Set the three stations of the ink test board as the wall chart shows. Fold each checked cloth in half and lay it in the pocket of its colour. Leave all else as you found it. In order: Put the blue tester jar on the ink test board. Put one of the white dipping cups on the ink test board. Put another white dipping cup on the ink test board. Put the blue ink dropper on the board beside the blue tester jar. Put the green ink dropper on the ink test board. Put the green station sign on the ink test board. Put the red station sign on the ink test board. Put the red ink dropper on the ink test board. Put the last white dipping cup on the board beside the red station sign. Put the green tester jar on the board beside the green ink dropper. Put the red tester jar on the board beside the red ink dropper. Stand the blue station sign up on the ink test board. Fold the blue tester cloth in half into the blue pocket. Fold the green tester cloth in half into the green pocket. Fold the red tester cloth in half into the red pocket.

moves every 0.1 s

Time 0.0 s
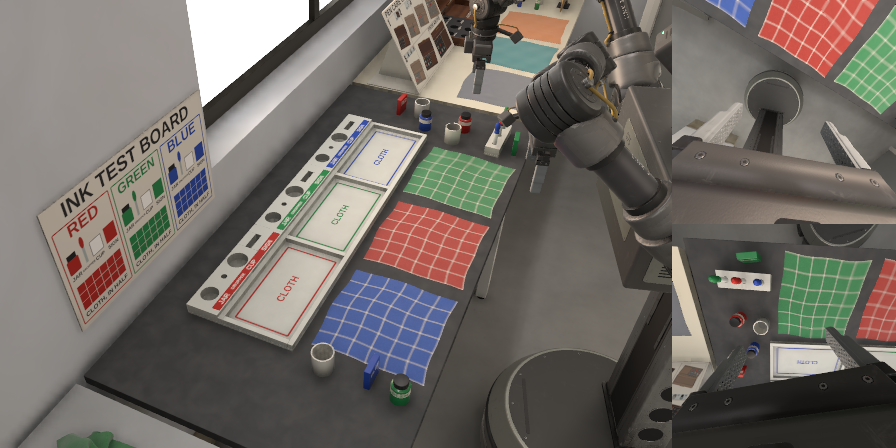C540 R596705642500600500484500401110e657618644 L606699529500600500515500599110e586622470

hold
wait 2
Re499498502 Le498499501
hold
Re498495504 L500501500e496497503
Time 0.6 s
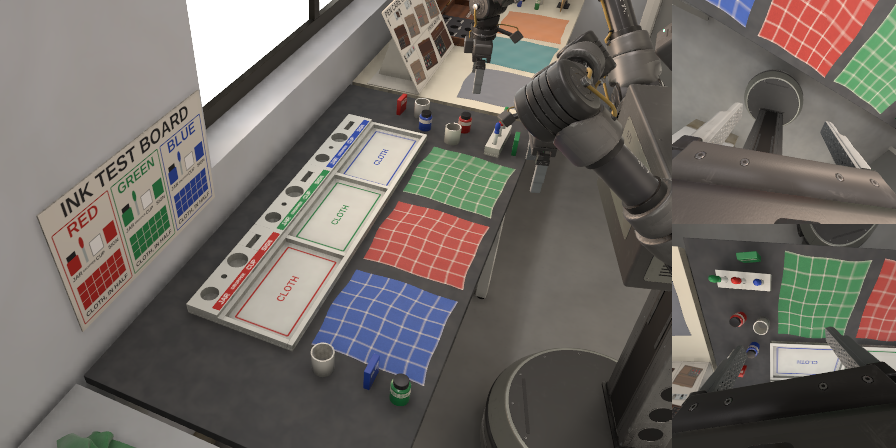C540 R596705642500600500485500401110e657617644 L606699529500600500515500599110e586622470

R500501500e497495505 Le495496503
Re497493505 Le494494503
Re497493505 Le494495504
Re496492506 Le494494504
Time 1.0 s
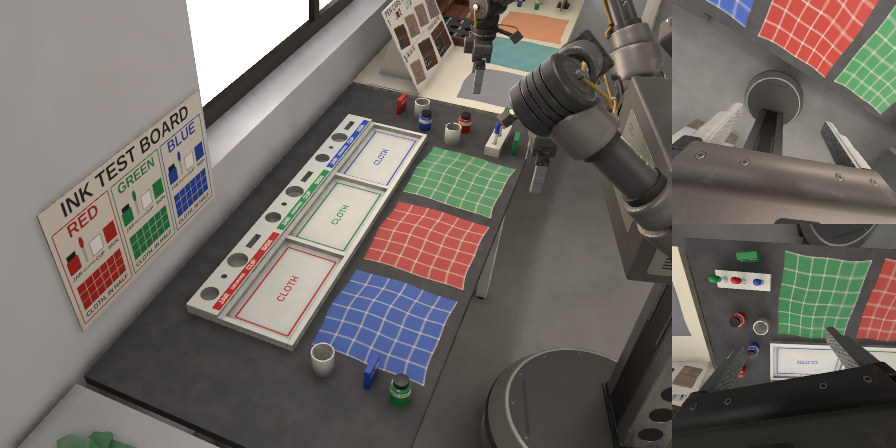C540 R595705642500600500484500401110e656615646 L606700529500600500515500599110e584620471

Re496491506 Le493494505
Re495491507 Le493494505
Re494490507 Le492493506
Re494490507 Le492492506
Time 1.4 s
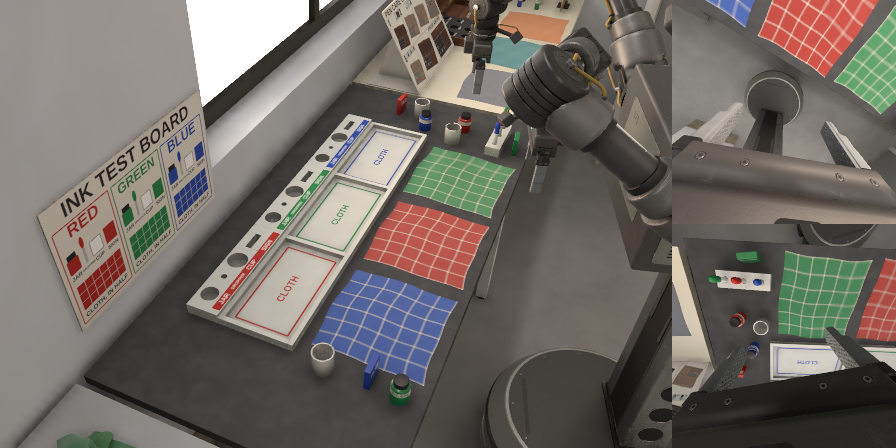C540 R595705642500600500484500401110e654611649 L606700529500600500515500599110e581617473

Re493489507 Le492492507
R500501499e493489507 Le492492507
Re492488506 Le492492507
Re492488506 Le493493507
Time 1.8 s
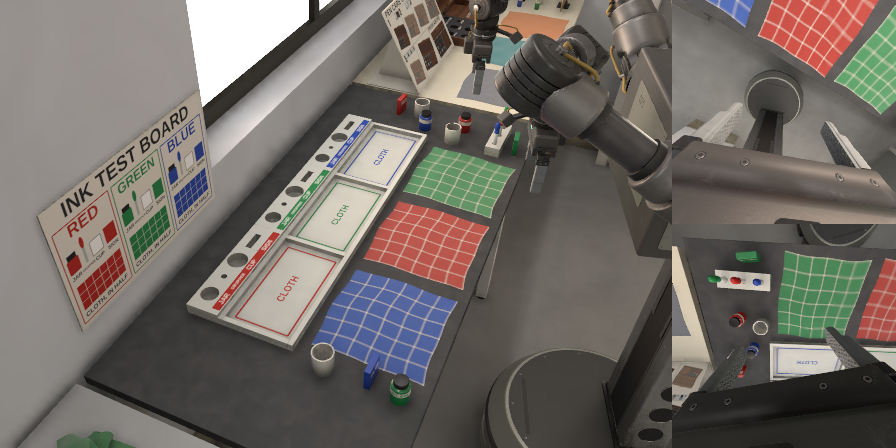C540 R595705642500600500484500401110e651607651 L606700529500600500515500599110e578614476

Re492489506 Le493493507
Re492489506 Le493493507
Re492489505 Le494493507
Re492489505 Le494494507
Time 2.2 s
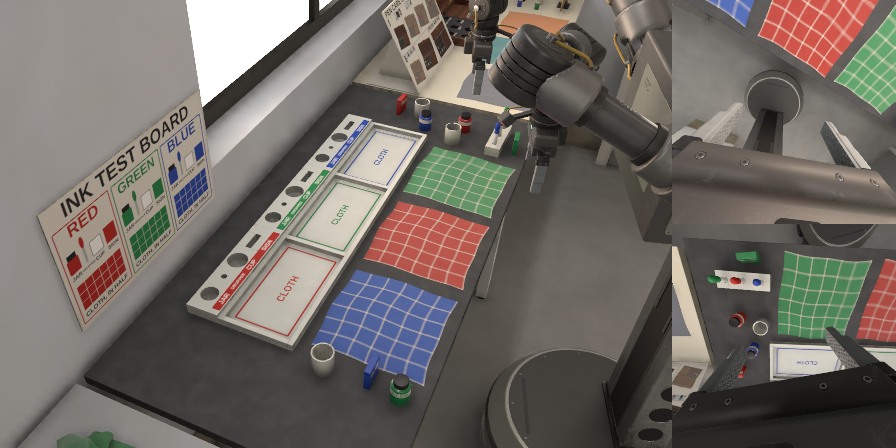C540 R595705642500600500485500401110e648602653 L606700529500600500515500599110e575611479

Re492489505 Le495494507
Re492489504 Le495494507
Re492490504 Le495494506
Re492490504 Le496494506
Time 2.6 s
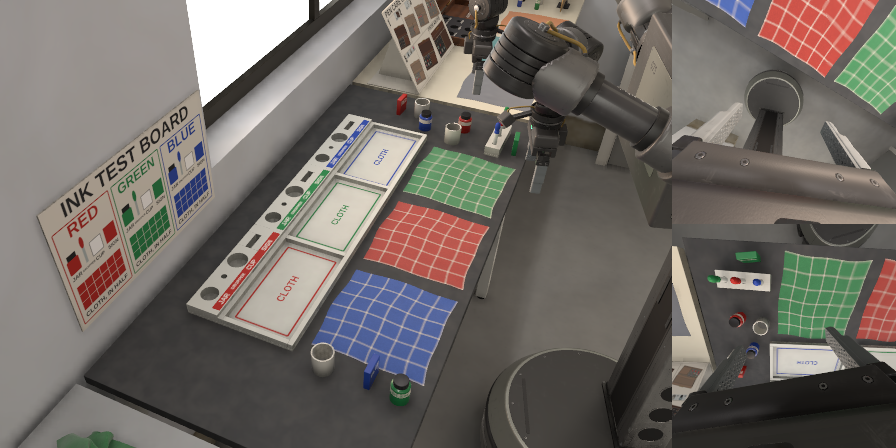C540 R595705642500600500485500401110e644598655 L606700529500600500515500599110e573609482

R500499500e492490504 Le496495506
Re492490503 Le496495506
Re492491503 Le496495505
Re492491503 Le497495505
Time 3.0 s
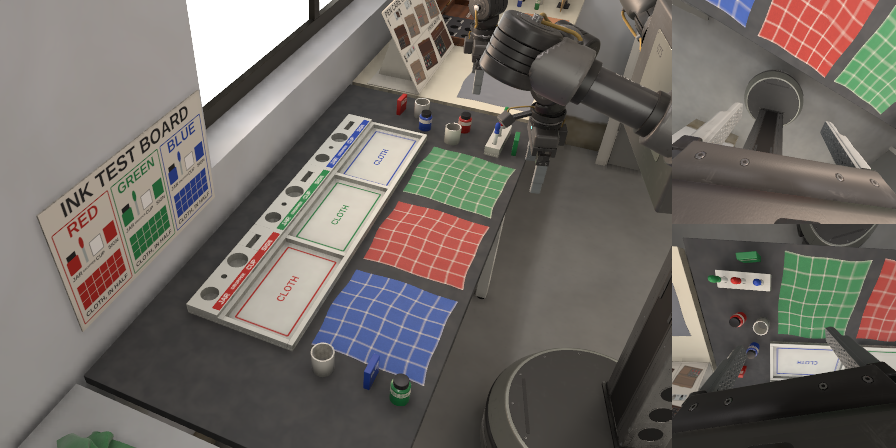C540 R595705642500600500484500401110e641595656 L606700529500600500515500599110e572607484

Re492491502 Le497496505
R501499500e492491502 Le497496505
Re493492502 Le498496504
Re494494501 Le498497503
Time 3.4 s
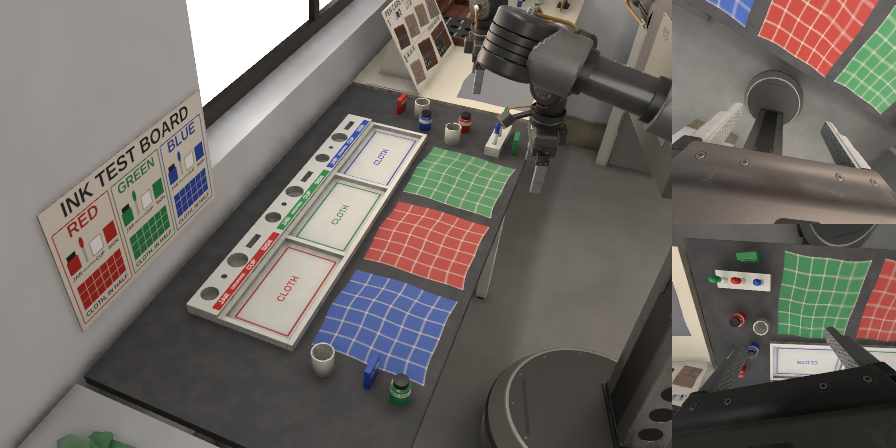C540 R596705642500600500484500401110e637591657 L606700529500600500516500599110e571605486

Re496496501 L500499499e499498502
Le499498501
hold
Re498497500 Le500498501
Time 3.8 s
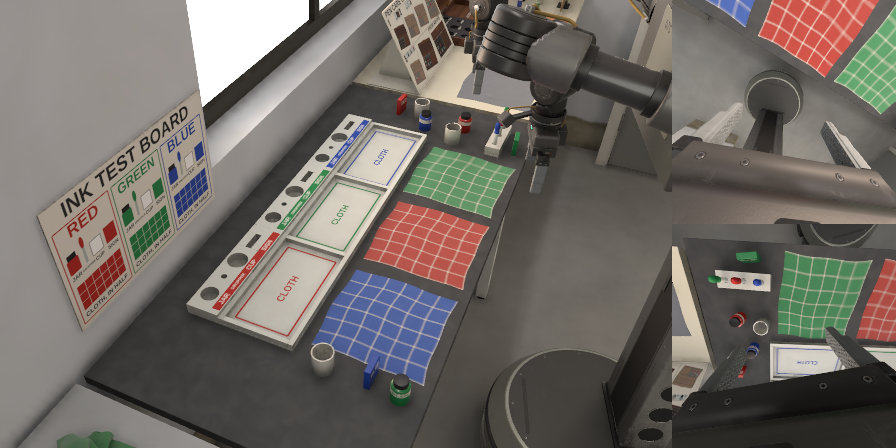C540 R596705642500600500484500401110e636590657 L606700528500600500515500599110e570605487

hold
hold
hold
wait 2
R501499500
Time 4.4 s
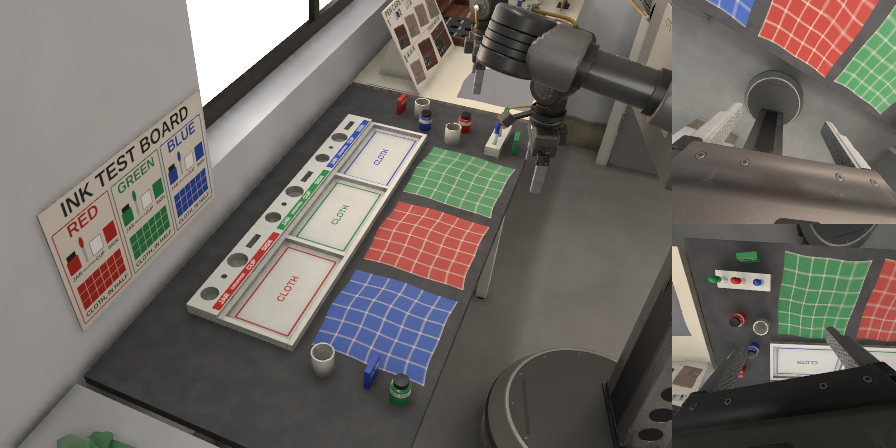C540 R596705642500600500485500401110e635589657 L606700528500600500515500599110e570605487

R502499500 B501500501
R503499500 B503500501
R504499499 B504500502
R505500500 L499500499 B504500502
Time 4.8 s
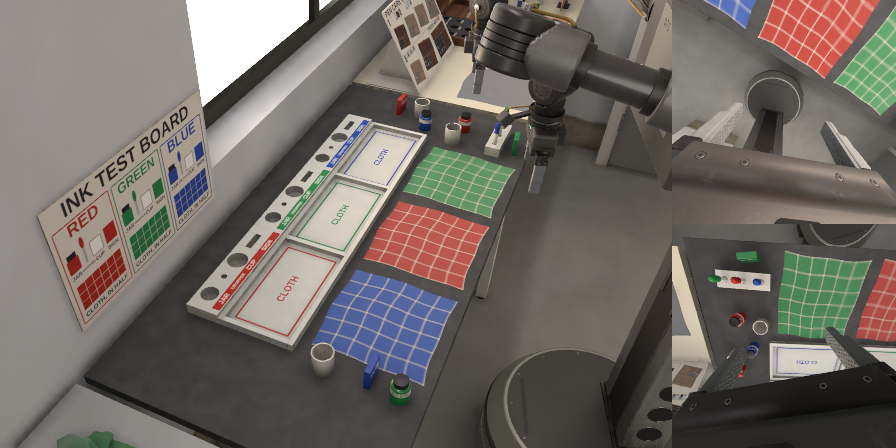C540 R595704642500600500485500401110e635589657 L605700528500600500515500599110e569604487

R506500500 B505500503
R508500500500501500500 B506500503
R510499500 B506500503
R511500501 B507500503
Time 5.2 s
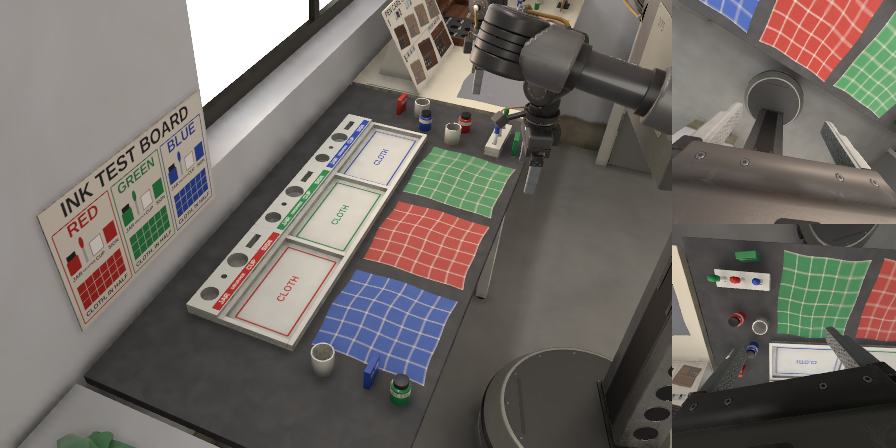C540 R595705642500600500485500401110e634590659 L602700528500600500514500599110e567604486

R512499501 L500499499500499500500 B508500504
R513500501500501500500 B509500505
R514500500 L499500499 B510500505
R515500500500501500500 B511500505
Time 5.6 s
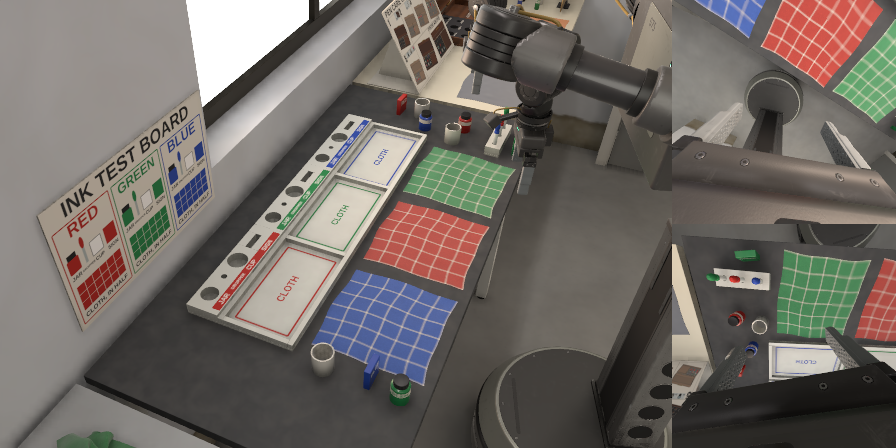C540 R595704642500600500485500401110e633590661 L598699527500600500512500599110e564604485

R516500501500501500500 L500500499 B511500506
R518500502 B512500506
R519499502500501500500 B513500506
R521499502500502500500 B513500506
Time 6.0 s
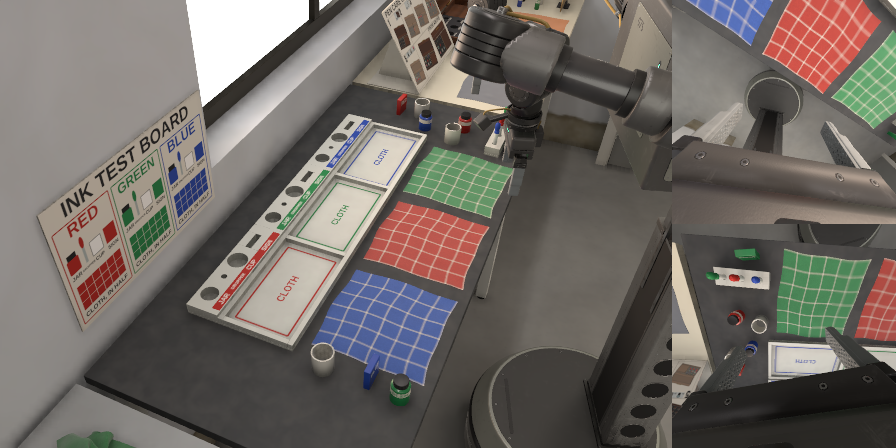C540 R594704642500600500486500401110e632591664 L592699526500600500510500599110e559604483

R521500502 L499500499 B513500507
R522500502 B514500507
R522500502500501500500 B515500507
R523500502500502499500 B516500507
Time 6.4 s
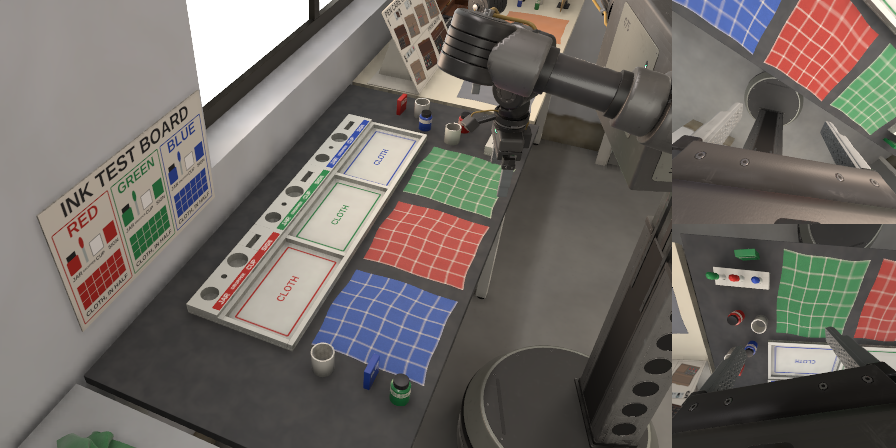C540 R594704642499600500486500401110e632593667 L586699525500600500508500600110e554604481

R524500502 B516500508
R524500502501502500500 B516500508
R525500502 L500500499 B516500508
R526500503500502500500 B517500508
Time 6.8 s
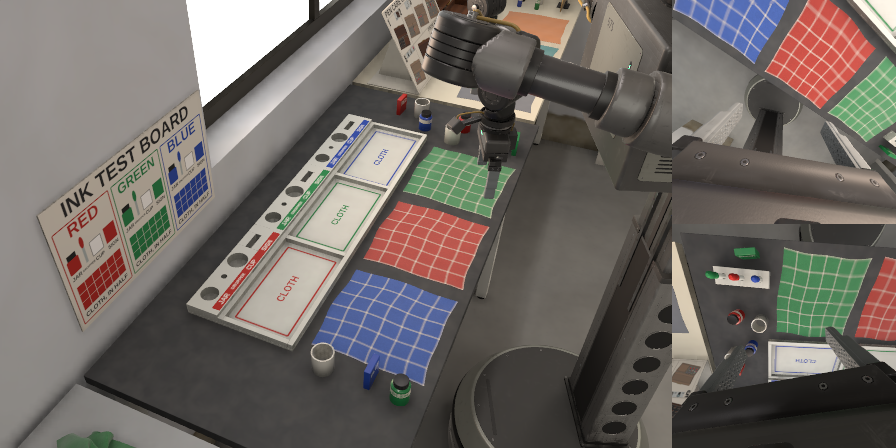C540 R594705642499600500486500401110e632596670 L579700524500600500506500600110e548604479

R527500502 L501499499500499500500 B517500509
R527500502500501499500 B517500509
R527500502500502499500 B517500509
R528499503 B518500508
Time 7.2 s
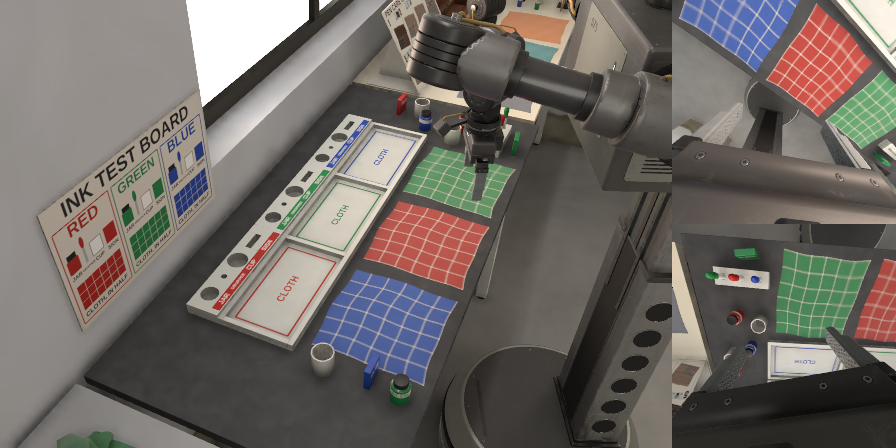C540 R594705641500600500486500401110e630594670 L572699522500600500503500600110e541604477

R528499503500502500500 B518500508
R528499503500502500500 B518500509
R528500503500502500500 B518500509
R527500502500502500500 B518500509
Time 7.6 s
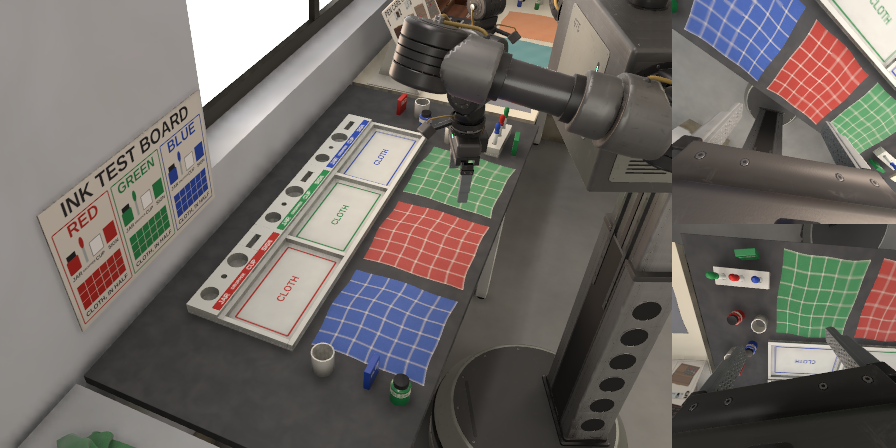C540 R594705642500600500486500401110e624587668 L563699520500600500500500600110e534604474

R527500503500502500500 B517500509
R528499503500502500500 B517500509
R529499503500502500500 B518500508
R528500503500502500500 B518500508
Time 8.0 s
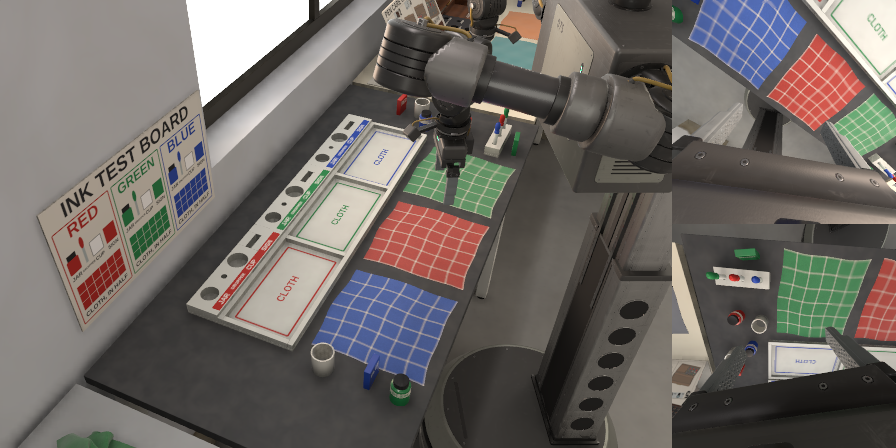C540 R594704642500600500486500401110e619582665 L556699518500600500498500600110e528604472

R526500503 B517500508
R525500503500502500500 B516500508
R526499502 B516500508
R526499502500502500500 B516500508
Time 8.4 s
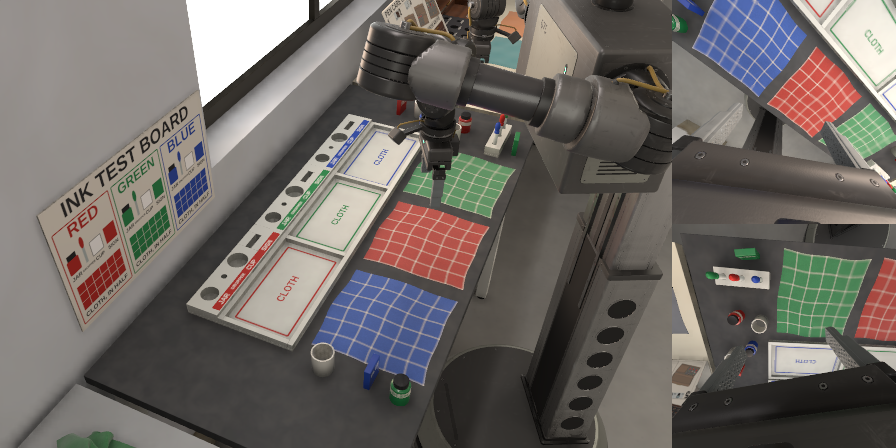C540 R594705642500600500486500401110e614579663 L549699516500600500495500600110e522604469

R525499503 B515500508
R524500503500502499500 B515500507
R523500503 B515500507
R522500502500502500500 B514500507
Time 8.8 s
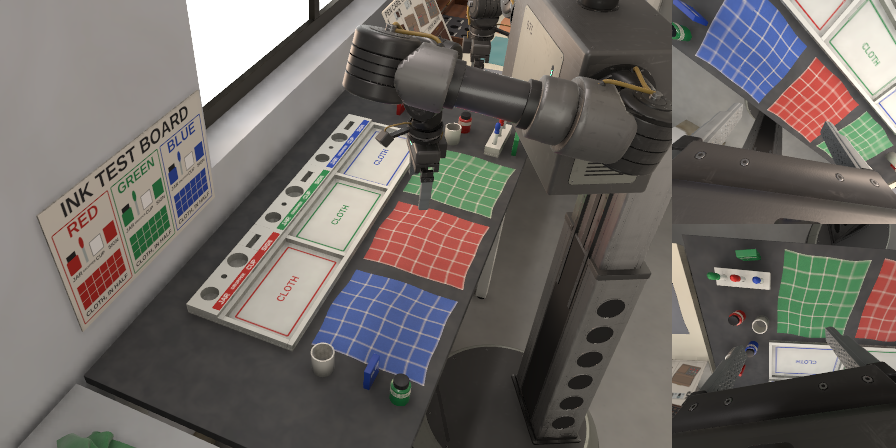C540 R594705642500600500486500401110e610576661 L542699514500600500493500600110e516604467

R522500502 L500500500 B513500507
R522500502500502500500e518497496 L500500500500501500500 B513500506
R521499502e517498496 L501500501 B512500506
R519500502500501500500 B511500505
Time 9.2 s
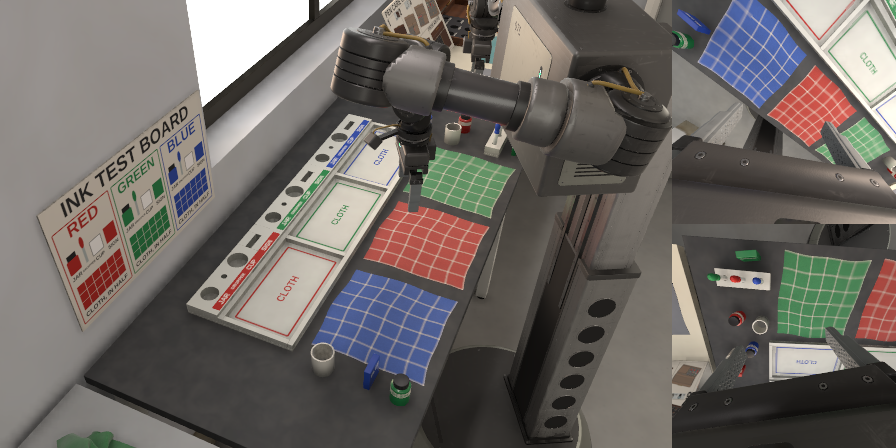C540 R595704642500600500485500401110e608575659 L537699513500600500492500600110e512604464

R517500502500501500500 B510500505
R517500502500502500500 B510500505
R515499501 B509500504
R514499501 L500500500 B509500504
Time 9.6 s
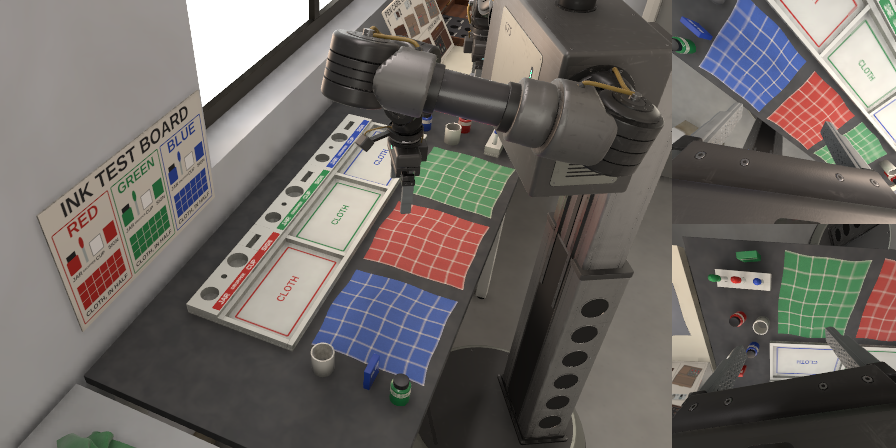C540 R595705642500600500485500401110e607574657 L533700512500600500491500600110e508604463

R513500501500501500500 B508500504
R512500501 B507500503
R511500501 B506500502
R509500501500501500500 L500500501 B505500502
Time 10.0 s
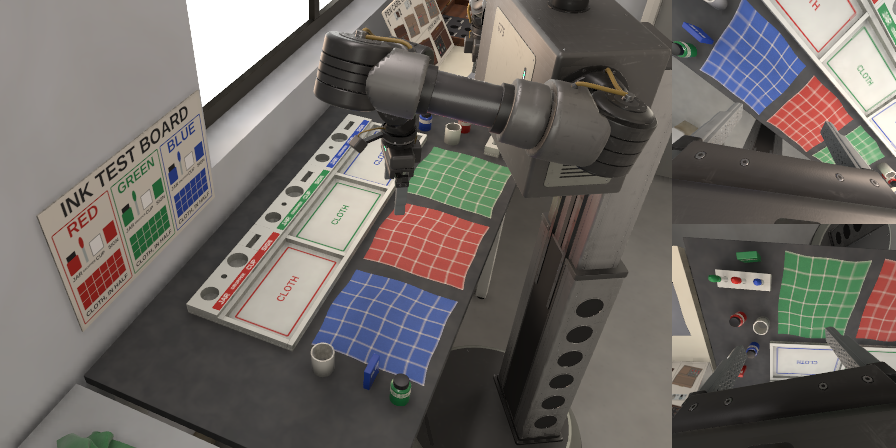C540 R596705642500600500485500401110e606574655 L530700511500600500490500599110e506604462

R508500500 B504500502
R507500500 B503500502
R505499500 L501499500500501500500 B503500501
R504499500
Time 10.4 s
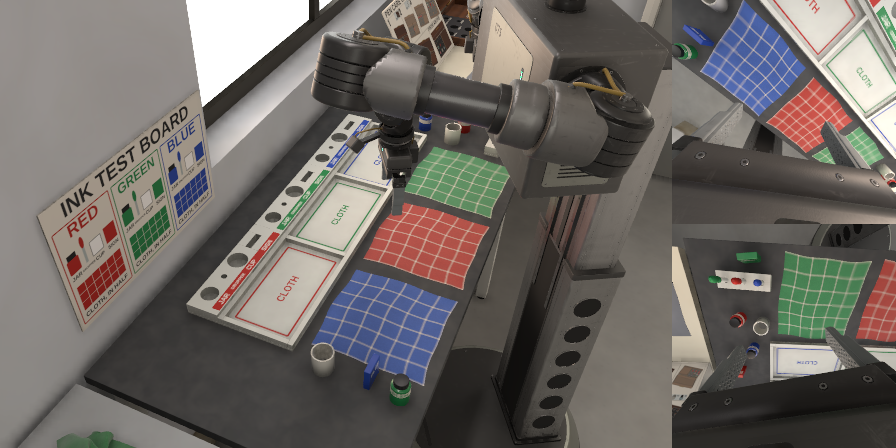C540 R596704642500600500485500401110e606573655 L529699511500600500490500599110e505605461

R503500500
R502500501500501500500 L500500501
hold
hold
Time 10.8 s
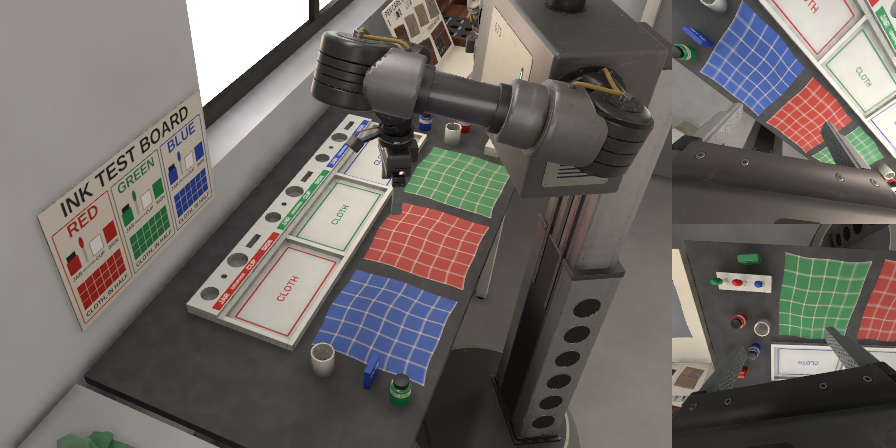C540 R597704643500600500484500401110e606573654 L529699511500600500490500600110e504604461

hold
R498501502500498500500 L499501494500497500500
R496503505500495500493 L498501487500494500500
R494506509500492500500 L496501479500489500500
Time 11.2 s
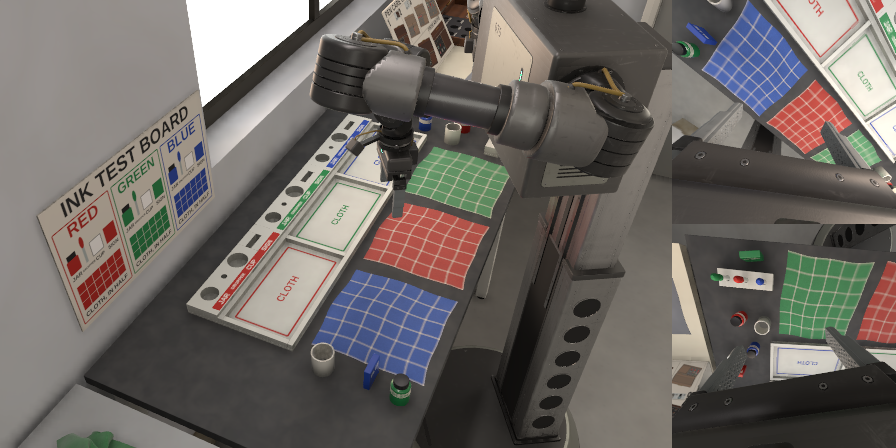C540 R596705644500600500488500401110e606574655 L528700508500600500485500599110e504605459

R493508511500490500487 L495502473500486500500
R491509514500489500500 L495503467500483500500
R490510516500487500495 L495504463500482500500
R489511516500486500500 L495504462500481500500
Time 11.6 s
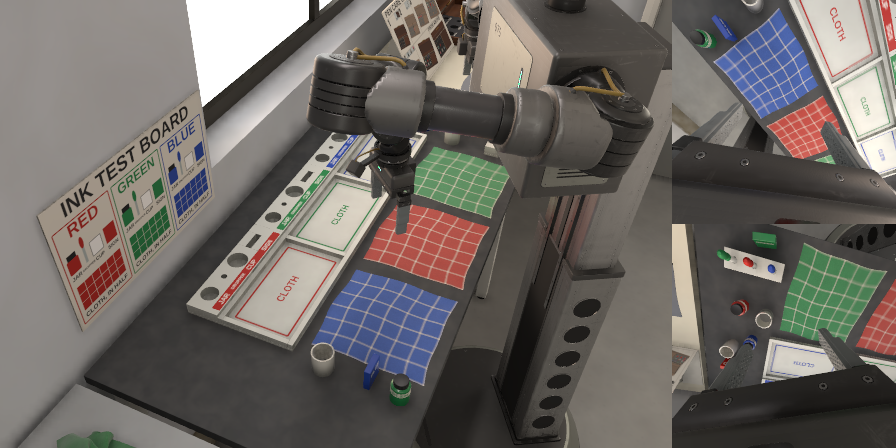C540 R592709650500600499504499400092e603577657 L526701495500600500463500593110e503606447

R489511516500486500494 L495504462500481500500
R489511517501486500500 L496504462500481500500
R490511517501486500494 L497504461500481500500
R489511517500486500500 L498504461500480500500
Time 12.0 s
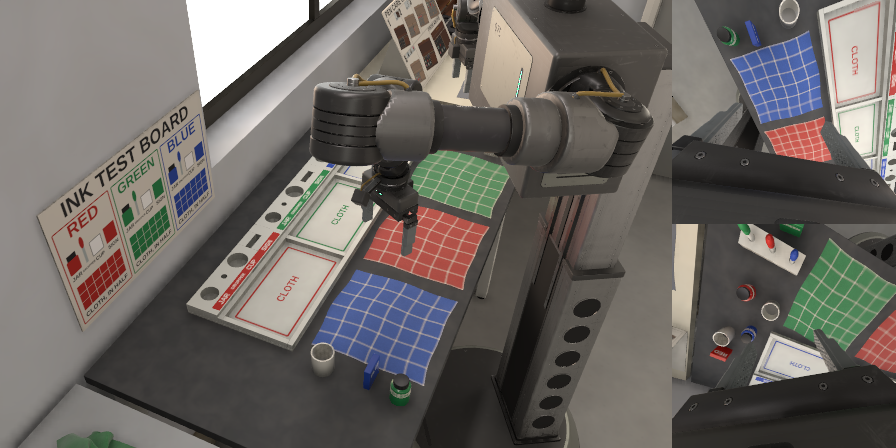C540 R588714656500600500523500403080e599581660 L524702480500600501440500580110e504607431

R490510517500486500494 L499504461500480500500e510500462
R489510517500486500500 L500505461499481500500
R490511516501487500494 L500504462499481500500
R489511517501487500500 L501504462500481500500
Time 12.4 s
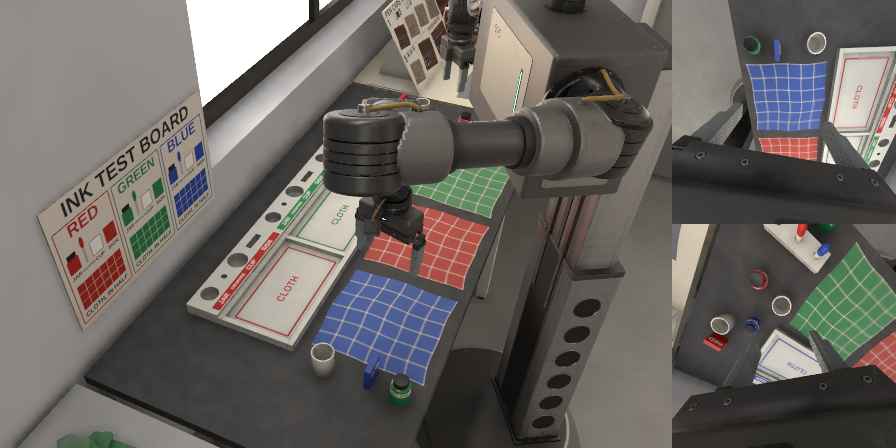C540 R584718663500600500541500409068e596586662 L524704465500600500421500561110e508608415

R489511516500486500495 L502505462500480500500
R489510516500486500500 L503506462500480500500
R489511516500486500497 L504505462500481500500
R489511517500486500500 L505505461500481500500
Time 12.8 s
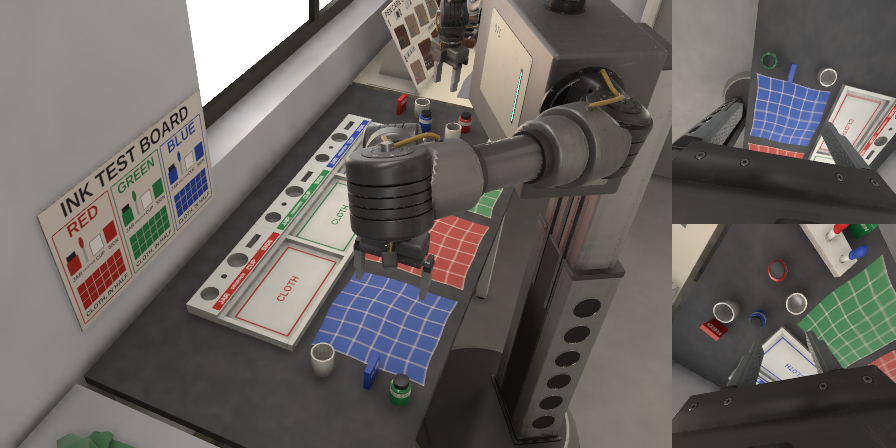C540 R579722669500600500558499418060e593590665 L525706450500600500408500538110e515611398

R490511517500486500500 L505506462500481500500e526503462
R490511517501486501500 L506506462500481500500
R490511517501486500500 L507506462499481500500
R490512516500487500500 L508506463500480500500
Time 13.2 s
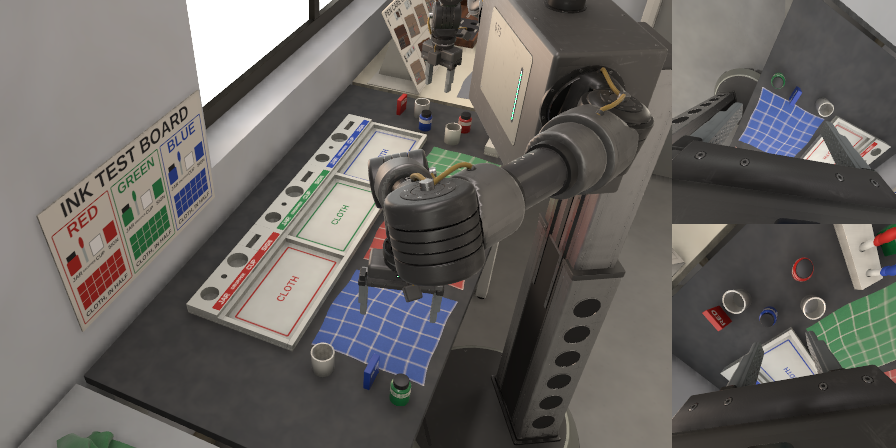C540 R575727676500600500572500431060e589595667 L527709435500600500401500513110e527612383

R490513516500487500500 L508506463500480500500
R491515514500486500500 L508506463500481500500
R492516512501486500500 L510506464499481500500
R494519509500486500500 L511506464499481500500
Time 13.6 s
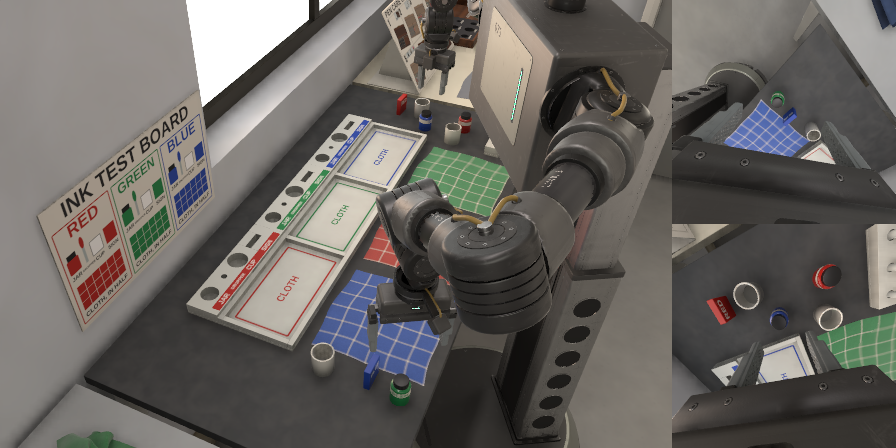C540 R572733682500600500584500445060e585602668 L531711421500600500401500486110e541615369

R495520508500487500500 L511506465500481500500e540505476
R497520505500489500500 L511506466500482500500e540504478
R498518503501492501500 L510506470500484500500e536504482
R500514501 L508504477500488500500e528503487
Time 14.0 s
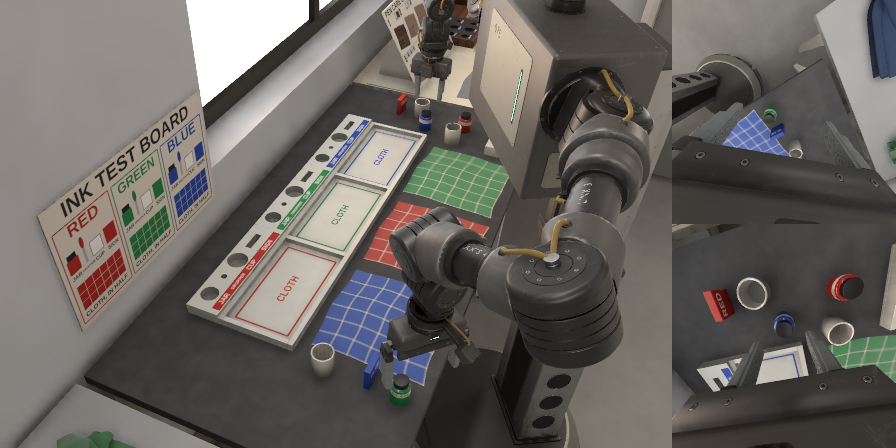C540 R571740683500600500590500457060e582609670 L534713409500600500406500465110e557617360

R500510500 L506503483500491500500
R500505500 L503501491
R499503501500500500500
hold
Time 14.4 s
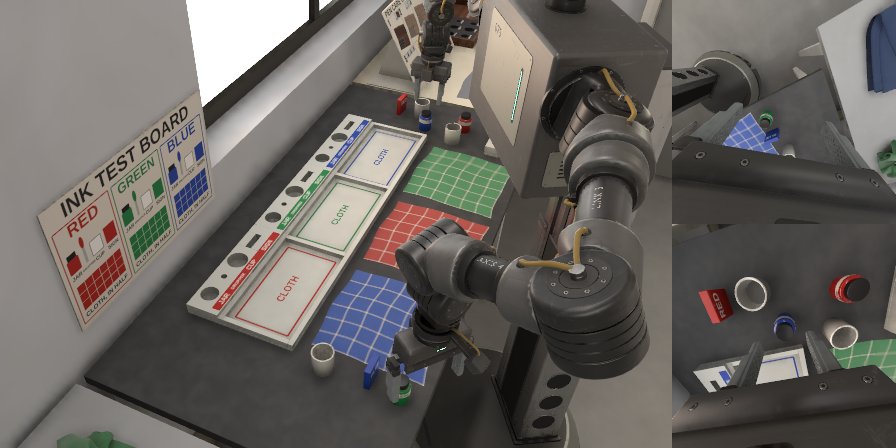C540 R571743684500600500591500458060e581612670 L536714405500600500409500458110e563618357

R500500500
hold
hold
R500505499500500500497
R500511499
